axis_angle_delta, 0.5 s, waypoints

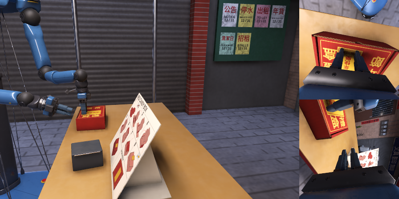R 513 -15 136, 82 46 -35, 30 17 94, 14. L 488 145 85, 2 1 -100, -49 87 0, 34. Base. Camera 1288 -918 502, -32 91 -26, 94 33 1

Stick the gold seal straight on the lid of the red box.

right position: 0.1 0.0 -0.1; rotation: -0.44 0.89 0.07 0.1
left position: -0.1 0.4 1.9; rotation: 0.80 -0.60 0.02 1.0
base: 0.0 0.0 0.0
